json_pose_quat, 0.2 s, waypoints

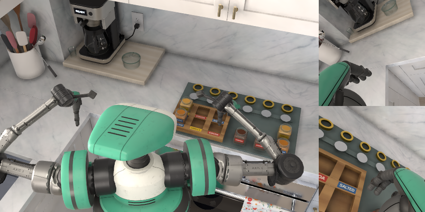R 377 -382 127, 1 2 -100, 79 -62 0, 56, tips 15 11 124, 24 82 126, 6 82 125, -10 40 66, -22 39 59. L 392 228 222, 0 0 -100, -100 0 0, 96, tips 15 12 123, 21 -106 124, 4 -106 125, -13 -107 122, -28 -104 102. Base. Camera -659 -8 1258, 71 -7 -70, -11 -99 -2
{"right": {"position": [0.377, -0.382, 0.127], "rotation": [0.007, -0.899, -0.438, -0.011], "gripper": 0.056, "thumb": [0.015, 0.011, 0.124], "index": [0.024, 0.082, 0.126], "middle": [0.006, 0.082, 0.125], "ring": [-0.010, 0.040, 0.066], "little": [-0.022, 0.039, 0.059]}, "left": {"position": [0.392, 0.228, 0.222], "rotation": [0.001, 0.707, -0.707, 0.000], "gripper": 0.096, "thumb": [0.015, 0.012, 0.123], "index": [0.021, -0.106, 0.124], "middle": [0.004, -0.106, 0.125], "ring": [-0.013, -0.107, 0.122], "little": [-0.028, -0.104, 0.102]}, "base": [0.000, 0.000, 0.000]}

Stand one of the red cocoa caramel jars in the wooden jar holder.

{"right": {"position": [0.351, -0.426, 0.117], "rotation": [0.001, -0.901, -0.434, -0.004], "middle": [0.006, 0.083, 0.125], "ring": [-0.010, 0.040, 0.065]}}
